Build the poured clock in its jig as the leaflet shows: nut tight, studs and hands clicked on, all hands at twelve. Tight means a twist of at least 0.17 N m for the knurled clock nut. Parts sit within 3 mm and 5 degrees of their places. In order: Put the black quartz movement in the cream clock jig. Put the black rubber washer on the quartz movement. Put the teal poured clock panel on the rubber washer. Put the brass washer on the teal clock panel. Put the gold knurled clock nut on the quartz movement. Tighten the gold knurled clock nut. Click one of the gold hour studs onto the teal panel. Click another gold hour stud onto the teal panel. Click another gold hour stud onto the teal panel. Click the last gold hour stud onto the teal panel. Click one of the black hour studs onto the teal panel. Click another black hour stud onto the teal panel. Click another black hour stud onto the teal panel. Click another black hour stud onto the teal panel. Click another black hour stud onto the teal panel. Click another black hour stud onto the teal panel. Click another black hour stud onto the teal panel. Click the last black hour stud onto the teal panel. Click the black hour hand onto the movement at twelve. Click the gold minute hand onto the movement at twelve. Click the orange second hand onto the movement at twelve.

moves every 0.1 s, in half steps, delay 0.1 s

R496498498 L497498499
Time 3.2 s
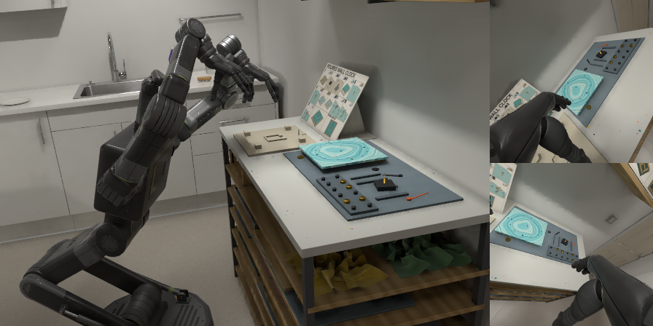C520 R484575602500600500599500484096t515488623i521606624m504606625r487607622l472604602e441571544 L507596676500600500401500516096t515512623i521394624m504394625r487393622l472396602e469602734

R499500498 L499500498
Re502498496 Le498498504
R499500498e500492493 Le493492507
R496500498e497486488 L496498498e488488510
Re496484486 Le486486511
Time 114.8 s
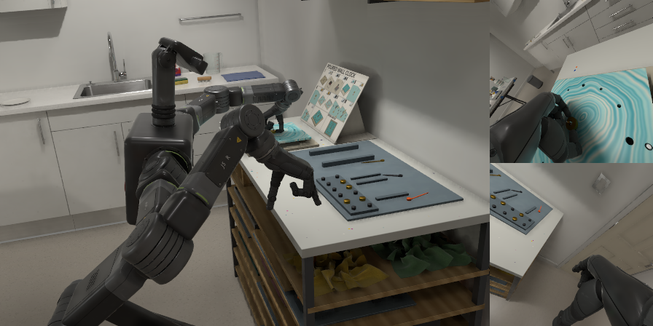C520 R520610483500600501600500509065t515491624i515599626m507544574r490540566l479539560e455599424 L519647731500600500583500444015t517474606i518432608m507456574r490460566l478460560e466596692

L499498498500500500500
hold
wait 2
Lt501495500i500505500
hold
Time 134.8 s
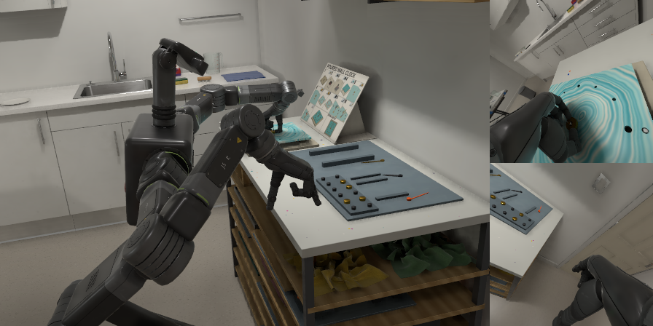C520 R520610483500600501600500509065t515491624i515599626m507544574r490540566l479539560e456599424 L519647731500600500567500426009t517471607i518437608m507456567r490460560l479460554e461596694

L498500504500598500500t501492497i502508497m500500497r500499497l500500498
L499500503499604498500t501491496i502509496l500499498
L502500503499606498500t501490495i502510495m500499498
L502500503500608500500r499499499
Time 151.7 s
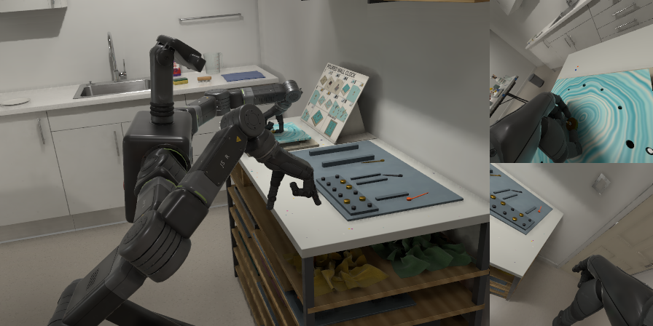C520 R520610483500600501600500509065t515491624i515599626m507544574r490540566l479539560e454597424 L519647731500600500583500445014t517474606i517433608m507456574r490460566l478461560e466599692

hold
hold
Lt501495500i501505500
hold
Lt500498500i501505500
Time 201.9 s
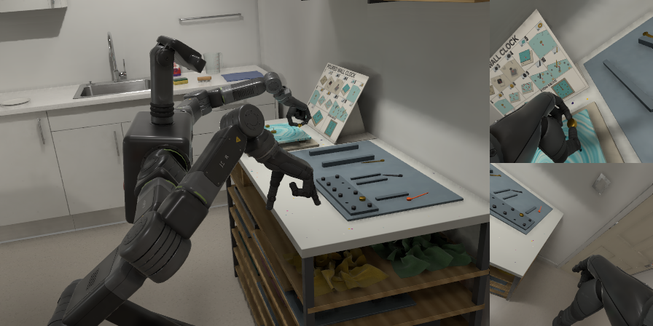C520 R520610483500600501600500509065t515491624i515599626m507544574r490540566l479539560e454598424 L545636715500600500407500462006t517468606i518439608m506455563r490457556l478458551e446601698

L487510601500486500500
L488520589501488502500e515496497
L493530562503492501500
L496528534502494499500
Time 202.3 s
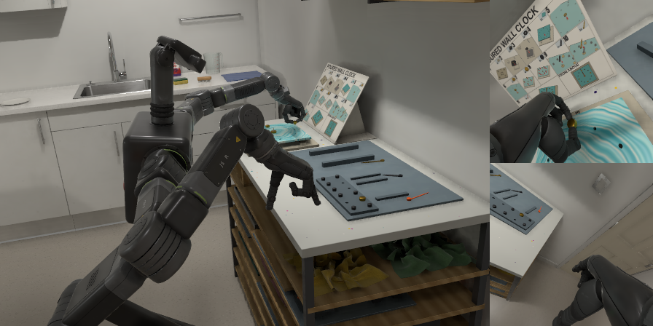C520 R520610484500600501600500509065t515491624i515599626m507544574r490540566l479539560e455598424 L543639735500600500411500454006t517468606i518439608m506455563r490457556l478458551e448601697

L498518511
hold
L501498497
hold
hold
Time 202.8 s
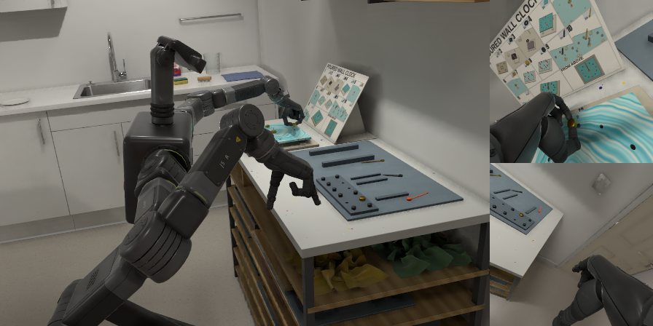C520 R520610483500600501600500509065t515491624i515599626m507544574r490540566l479539560e455598424 L542643738500600500412500452006t517468606i518439608m506455563r490457556l478458551e449601697

hold
L501498497
L501496494
hold
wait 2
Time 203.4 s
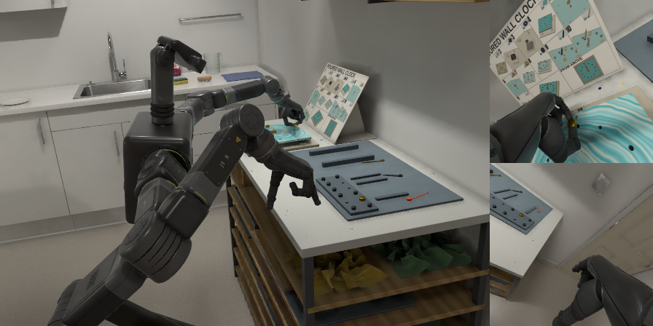C520 R520610483500600501600500509065t515491624i515599626m507544574r490540566l479539560e455598424 L543643738500600500412500452006t517468606i518439608m506455563r490457556l478458551e449601697

L500504500
L501510502
L500512500
L500510500
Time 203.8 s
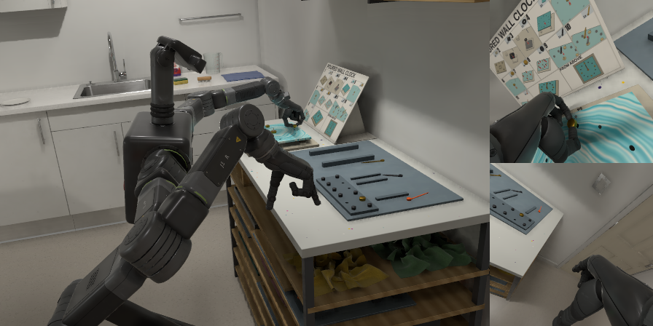C520 R520610483500600501600500509065t515491624i515599626m507544574r490540566l479539560e455598424 L543644738500600500412500452006t517468606i518439608m506455563r490457556l478458551e449601697

L499506498
L499506498
L499504498
L500504500
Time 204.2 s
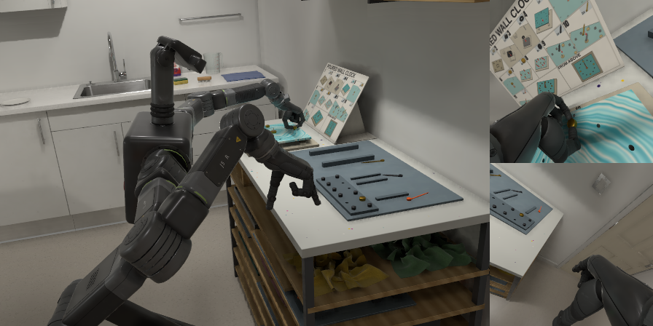C520 R520610483500600501600500509065t515491624i515599626m507544574r490540566l479539560e455598424 L543646738500600500412500452006t517468606i518439608m506455563r490457556l478458551e449602697

hold
hold
hold
L501500497
L501502497
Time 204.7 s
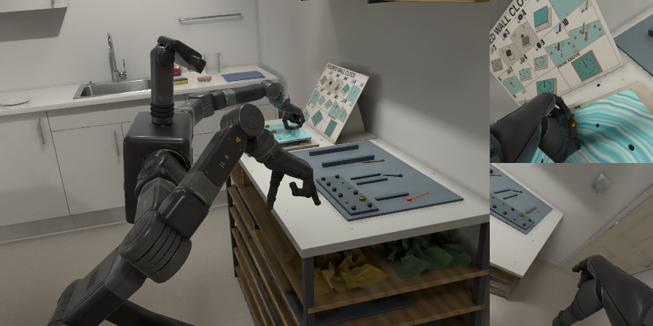C520 R520610483500600501600500509065t515491624i515599626m507544574r490540566l479539560e455598424 L543647738500600500412500452006t517468606i518439608m506455563r490457556l478458551e449602697

L499504498
L499504498
hold
L500504500
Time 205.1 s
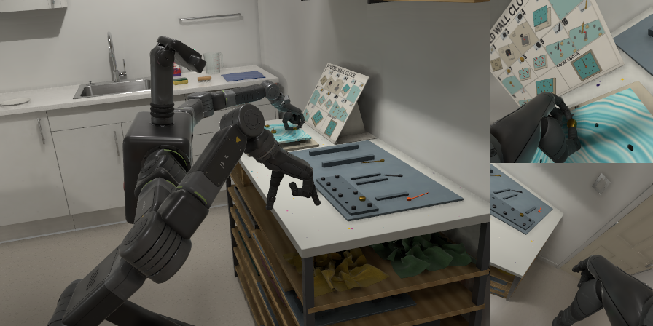C520 R520610483500600501600500509065t515491624i515599626m507544574r490540566l479539560e455598424 L543648738500600500412500452006t517468606i518439608m506455563r490457556l478458551e449602697

L500500500
L500498500
L500494500
L499492498
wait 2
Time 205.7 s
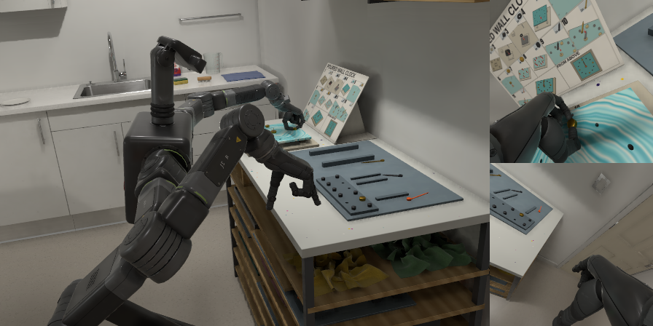C520 R520610483500600501600500509065t515491624i515599626m507544574r490540566l479539560e455598424 L543648738500600500412500452006t517468607i518439608m506455563r490457556l478458551e449602697

hold
L501496497t500497499i501505498
L502498499t500501500i500501500
Li500499500
L501494497t500502500i500498500
L501478494500502500500t500502500i500497500
L501460487t500503499i500497499
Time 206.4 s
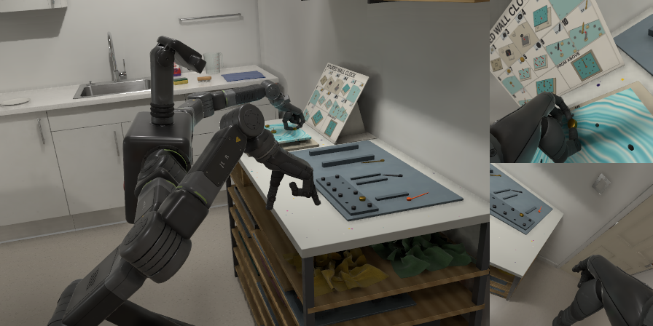C520 R520610483500600501600500509065t515491624i515599626m507544574r490540566l479539560e455598424 L543647738500600500412500452008t517470607i518438608m506455563r490457556l478458551e449602697

L507448460500506500500t500503499i499495499m500501503r500501502l500501501
L512448430500508500500m500501507r500503503l500500503
L518462407500512500500i499498500m500502507r500502506l500501503
L521482393501514502500m500501507r500501504l501502506
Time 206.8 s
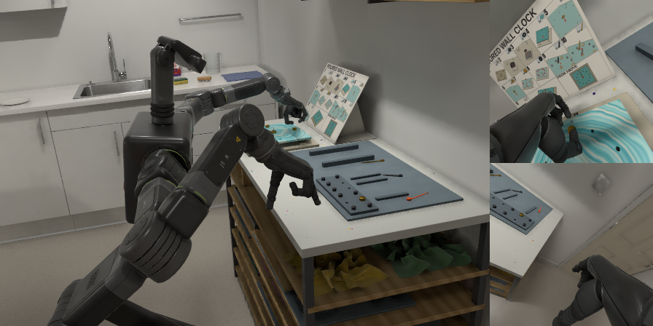C520 R520610484500600500600500509065t515491624i515599626m507544574r490540566l479539560e455598424 L544638730501600500410501456013t517473606i518433607m506456566r490458558l478459552e448601697

L524494389500514500500m500500505r500500503
L524498389498514501500r500500502l500500503
L522500388498516501500r500500502l500500502e515498497
L522500388498516501500r500500502e521494496
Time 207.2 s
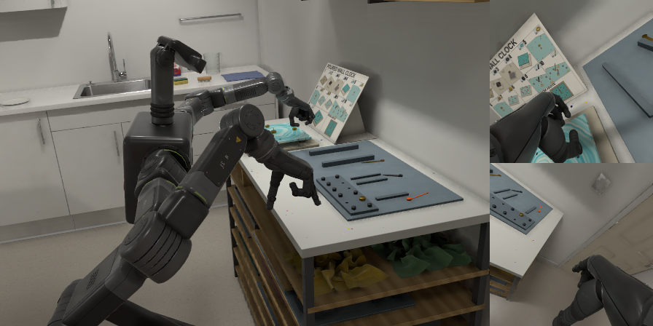C520 R520610483500600501600500509065t515491624i515599626m507544574r490540566l479539560e455598424 L549636707501600500406501465013t518474606i517433607m506457573r490460562l479460558e449601697

L522498388500514500500m500500501r500500502
L522498390500514500500r500500502
L524498389498516501500r500500502l501501501
L524498389498516501500
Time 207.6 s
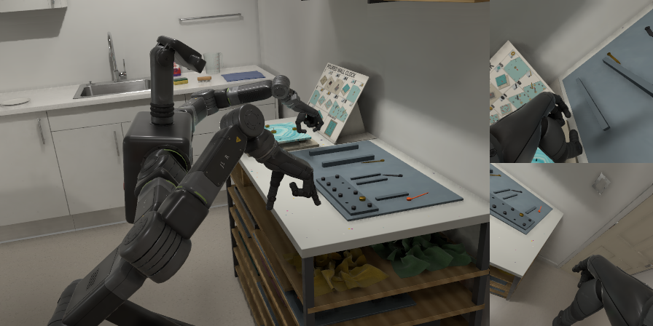C520 R520610483500600501600500509065t515491624i515599626m507544574r490540566l479539560e455598424 L554636684500600501403501475014t518474606i517433607m506457574r490460565l478460559e454600696

L524498389500514500500e550496485
L521500389500514500500e550494482
L521498389500514500500e559496476
L522498388499516498500e561498472
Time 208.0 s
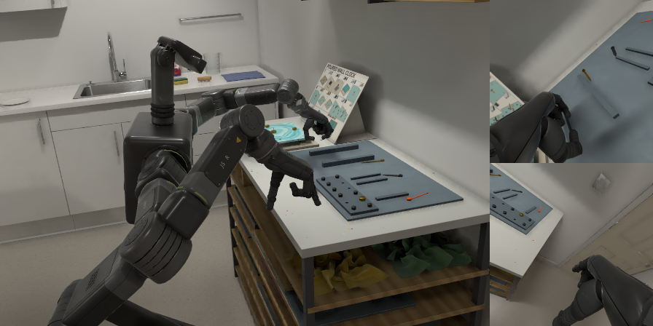C520 R520610483500600501600500509065t515491624i515599626m507544574r490540566l479539560e455598424 L559636657500600500401500487014t517474606i517433607m506457574r490460566l479461560e468600691

L523498392500514500500
L523496392500514500500
L522498390498514501500
L521500389498516501500
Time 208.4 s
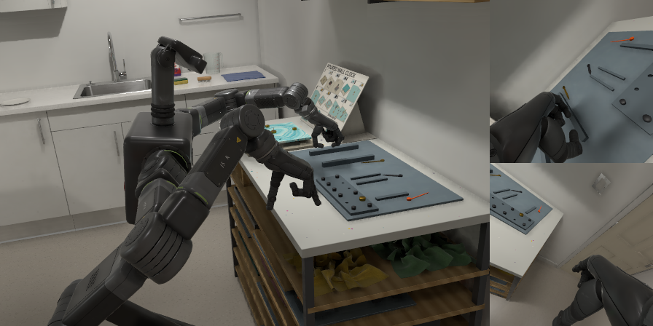C520 R520610483500600501600500509065t515491624i515599626m507544574r490540566l479539560e455598424 L564636637500600501400500497014t517474606i517433607m506457574r490460566l479461560e478599686

L520498392499516498500e563494447
L521498389499514498500e563492443
L522498390499514498500e563492435
L522500390500514500500
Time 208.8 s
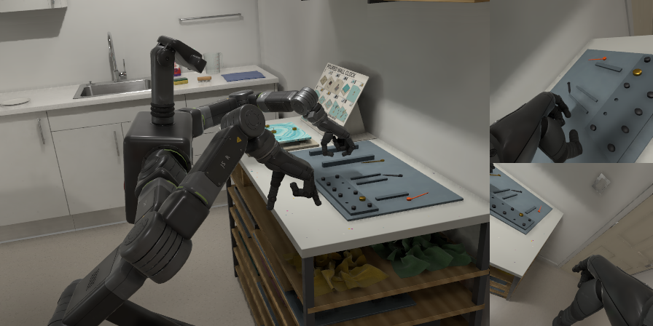C520 R520610483500600501600500509065t515491624i515599626m507544574r490540566l479539560e455598424 L568636613500600500400500508014t517474606i517433607m506457574r490460566l479461560e492599675

L520496392499514498500
L519498390499516498500
L520500392499516498500
L521508396500514500500e541498421
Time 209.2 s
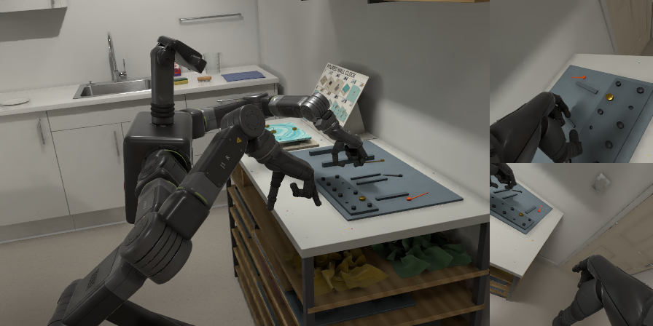C520 R520610483500600501600500509065t515491624i515599626m507544574r490540566l479539560e455598424 L573636589500600500402500519014t517474606i517433607m506457574r490460566l479461560e504599659

L517530405500512500500e535506425
L513546425499510498500
L508550457499506498500
L502544482
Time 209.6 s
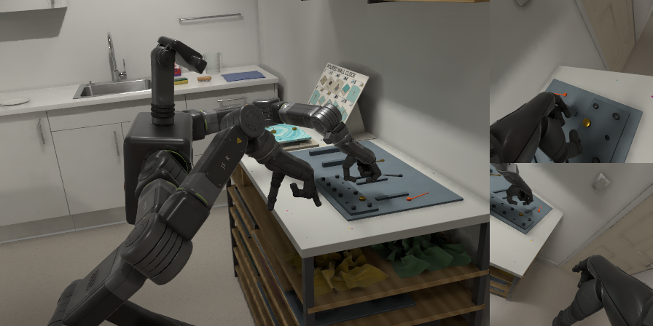C520 R520610483500600501600500509065t515491624i515599626m507544574r490540566l479539560e455598424 L577642569500600500404499528014t517474606i517433607m506457574r490460566l479461560e512600644

L499524498
hold
hold
hold
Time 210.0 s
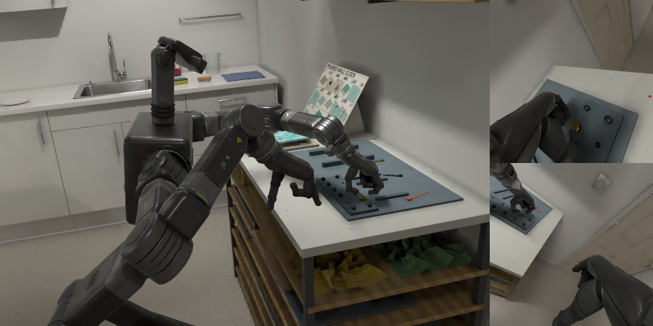C520 R520610483500600501600500509065t515491624i515599626m507544574r490540566l479539560e455598424 L578648566500600500404500528014t518474606i517433607m506457574r490460566l479461560e513604641

hold
hold
L496498505
hold
L498498504
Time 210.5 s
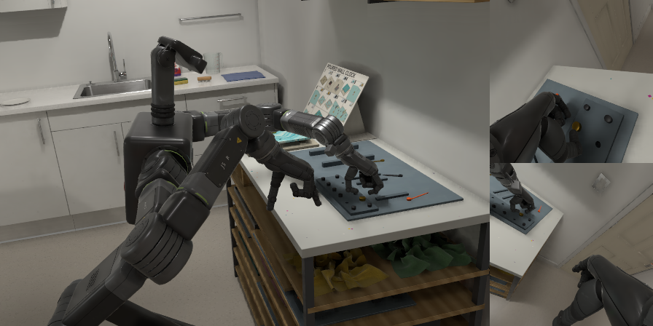C520 R520610483500600501600500509065t515491624i515599626m507544574r490540566l479539560e455598424 L578648567500600500404500528014t518474606i517433607m506457574r490460566l479461560e512604642

hold
hold
L497512502
L497524502
L497524502
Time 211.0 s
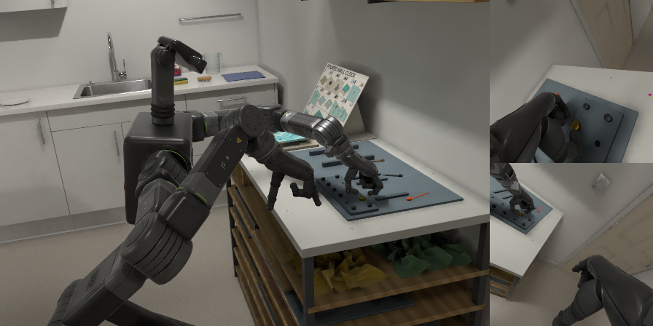C520 R520610483500600501600500509065t515491624i515599626m507544574r490540566l479539560e455598424 L578650567500600500404500528014t518474606i517433607m506457574r490460566l479461560e512605642

L498514501
L498506501
hold
hold
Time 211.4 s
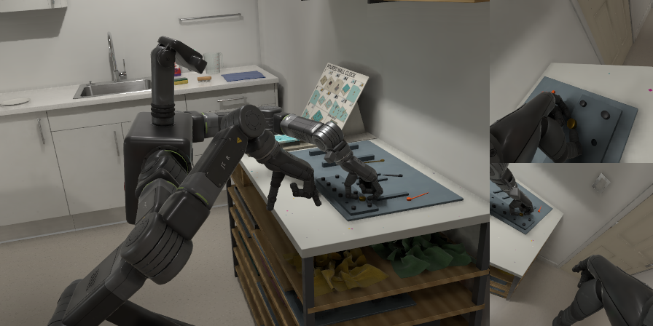C520 R520610483500600501600500509065t515491624i515599626m507544574r490540566l479539560e455598424 L578653567500600500404500528014t518474606i517433607m506457574r490460566l479461560e512607642

hold
Lt500497500i500502500
Lt500495500i500504500
hold
Lt500497500i500504500
Lt500498500i500504500
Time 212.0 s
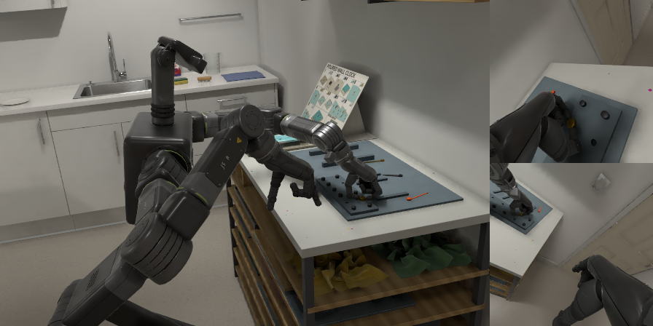C520 R520610483500600501600500509065t515491624i515599626m507544574r490540566l479539560e455598424 L578653567500600500404500528008t518470606i518437607m506457574r490460566l479461560e512607642

Lt500503500i501504501
L498498501t500501500i500501500
Lt500497498i500503498m500500498r500500498l500499498
Lt501493497i501505497m500500497r500500497l500500497
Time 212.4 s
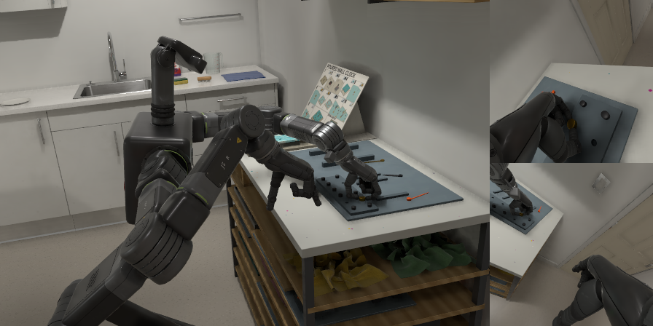C520 R520610483500600501600500509065t515491624i515599626m507544574r490540566l479539560e455598424 L578653567500600500404500528008t517471606i518439608m506457574r490460566l479461560e512607642

Lm500500497l501500497
Lt500493498i501507497m500500497r500500497l501500497
Lt500493498m500500497r500500497
Li501508497m500500497l500500498
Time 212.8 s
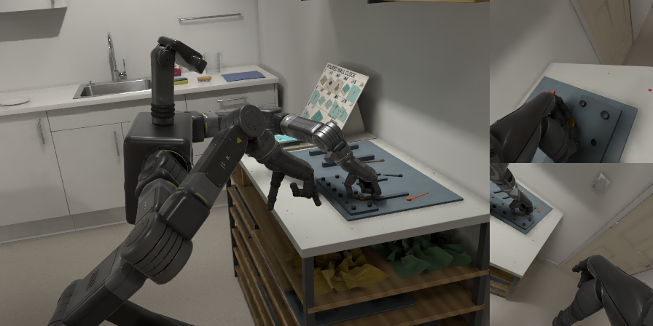C520 R520610483500600501600500509065t515491624i515599626m507544574r490540566l479539560e455598424 L577653567500600500404500528005t518468606i518439607m507457570r490460562l479461556e512607642

Lm500500497r500500497l500500498
hold
L498496501m500500497r500499497l500499498
L498492501
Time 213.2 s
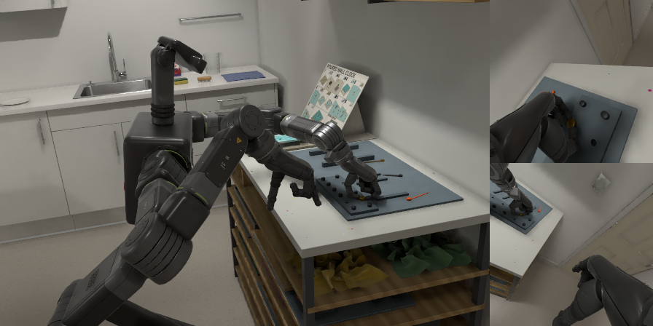C520 R520610483500600501600500509065t515491624i515599626m507544574r490540566l479539560e455598424 L577653567500600500404500528005t517468606i518439608m507457567r491460559l479461554e512607642

L498486501m500500497l500499498
L498482501m500499498r499499498
L497482502
L497482502
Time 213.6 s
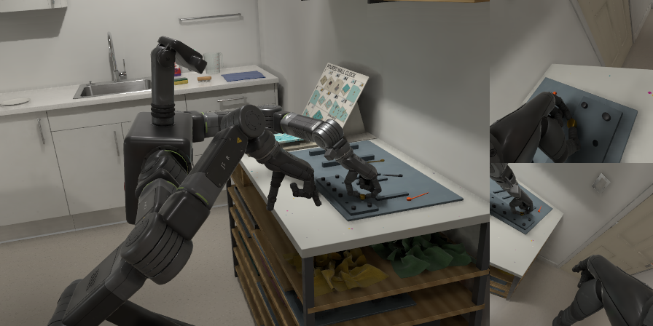C520 R520610483500600501600500509065t515491624i515599626m507544574r490540566l479539560e455598424 L578651567500600500404500528005t517468606i518439608m507456564r490459557l479460552e512606642

L499480503m500499499r500498499l500499499
L499480503
hold
hold
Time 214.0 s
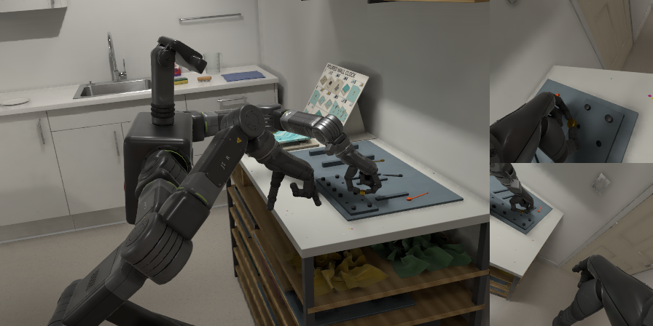C520 R520610483500600501600500509065t515491624i515599626m507544574r490540566l479539560e455598424 L578647567500600500404500528006t517468606i518439608m507455563r490457556l478459551e512604642

hold
L495480510e497484509
L491464523
L482448545500496500500
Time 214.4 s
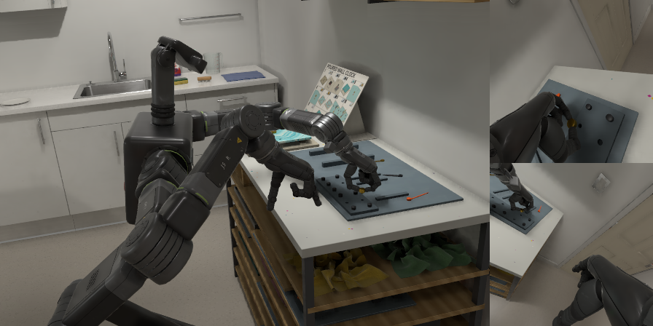C520 R520610483500600501600500509065t515491624i515599626m507544574r490540566l479539560e455598424 L577645568500600500404500528006t517468606i518439608m507455563r490457556l478459551e512603643

L473448568500494500500
L467458588500494500500
L462480599500492500500e457490580
L460490604500492500500
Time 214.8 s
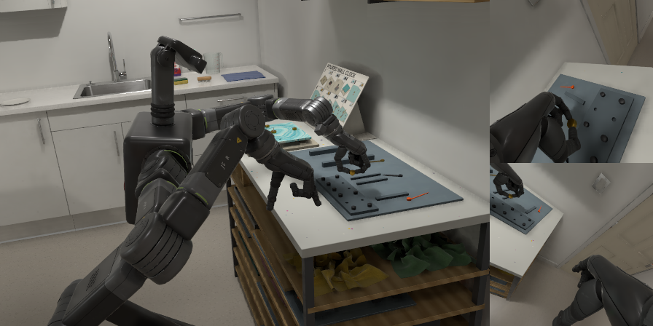C520 R520610483500600501600500509065t515491624i515599626m507544574r490540566l479539560e455598424 L572636583500600500403500525006t517468606i518439608m507455563r490457556l478459551e507599654

L460494604500492500500
L460498604501492502500
L460500604501492502500
L460498604499492503500e428500568
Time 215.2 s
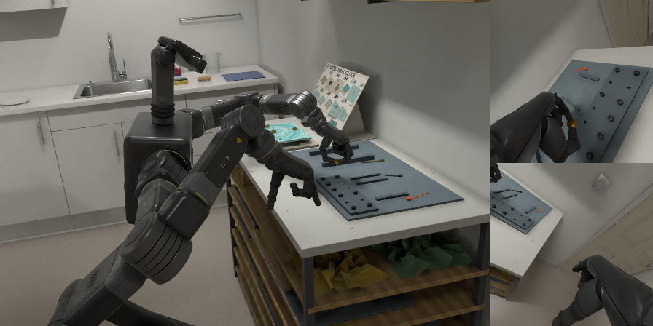C520 R520610483500600501600500509065t515491624i515599626m507544574r490540566l479539560e455598424 L564636605501600500402501519006t517468606i518439608m507455563r490457556l478459551e495599672

L460498604498492501500e421500566
L460498604500492500500e420498557
L460498604500492500500
L460498604501492502500
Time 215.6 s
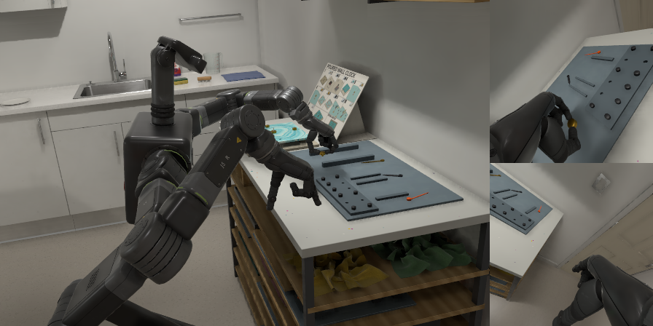C520 R520610483500600501600500509065t515491624i515599626m507544574r490540566l479539560e455598424 L556636627501600500401501513006t517468607i518439608m507455563r490457556l478459551e479600686

L459500603501492502500
L460498604500492500500
L462498603500492500500
L462498603500492500500
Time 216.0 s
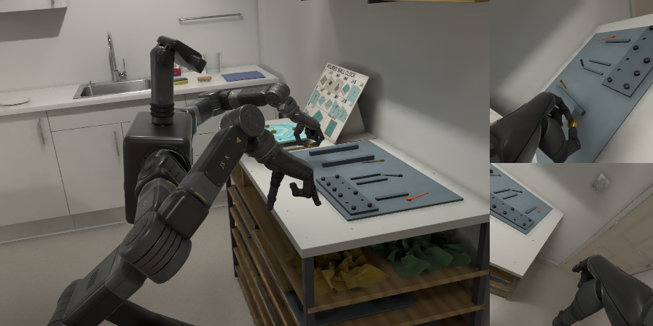C520 R520610483500600501600500509065t515491624i515599626m507544574r490540566l479539560e455598424 L547636649501600500400501507006t517468607i518439608m507455563r490457556l478459551e460600694

L462498603500492500500
L461498602501492502500
L461500602501492502500
L462500603500492500500
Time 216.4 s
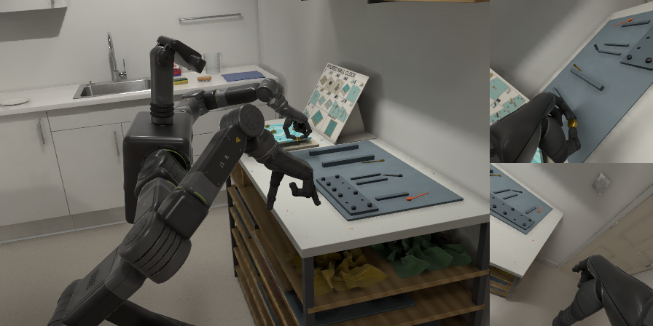C520 R520610483500600501600500509065t515491624i515599626m507544574r490540566l479539560e455598424 L539636671500600500400500501006t517468607i518439608m507455563r490457556l478459551e444600698

L462498603500490500500
L462498603500490500500
L463502601500492500500
L466512594500492500500
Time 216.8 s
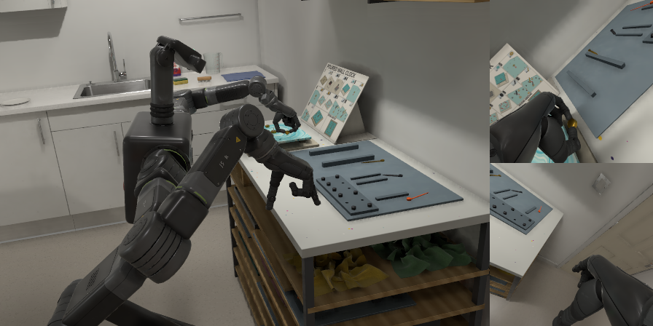C520 R520610483500600501600500509065t515491624i515599626m507544574r490540566l479539560e455598424 L531636693501600500400500494006t517468607i518439608m507455563r490457556l478459551e431600698

L469522584501494502500
L479528559501496502500
L488530534
L496518512502498499500
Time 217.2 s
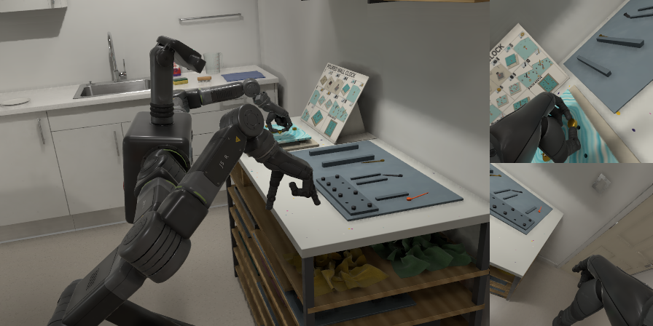C520 R520610483500600501600500509065t515491624i515599626m507544574r490540566l479539560e455598424 L525641709500600500400500490006t517468607i518439608m507455563r490457556l478459551e425599698

hold
L501500497
hold
hold
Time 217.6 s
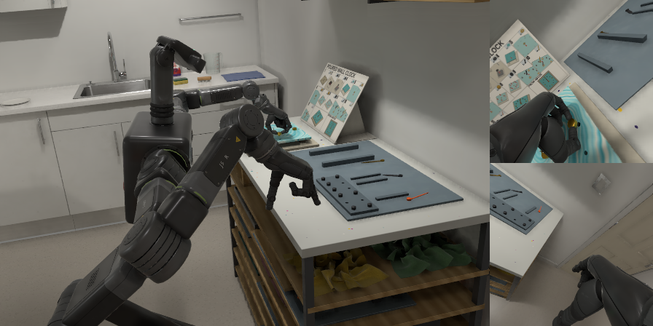C520 R520610483500600501600500509065t515491624i515599626m507544574r490540566l479539560e455598424 L525643710500600500401500490006t517468607i518439608m507455563r490457556l478459551e424599698

L505504497
L508510497
L506514498
L503512498
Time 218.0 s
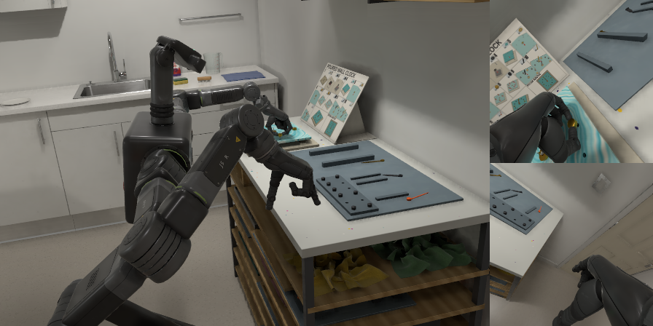C520 R520610483500600501600500509065t515491624i515599626m507544574r490540566l479539560e455598424 L526644710500600500401500490006t517468607i518439608m507455563r490457556l478459551e424599698

L501508497
L501504497
L500504500
L500504500
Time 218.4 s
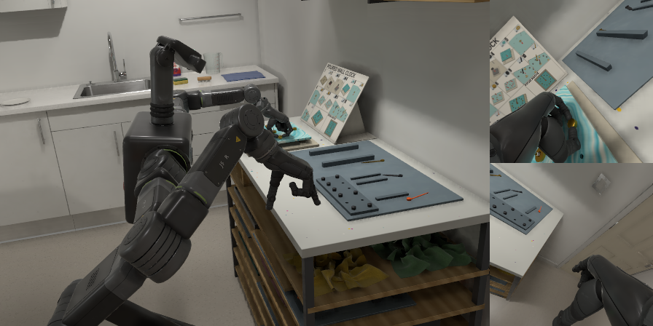C520 R520610483500600501600500509065t515491624i515599626m507544574r490540566l479539560e455598424 L526646709500600500401500490006t517468607i518439608m507455563r490457556l478459551e425599698

hold
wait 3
L502500499
L502500496
hold
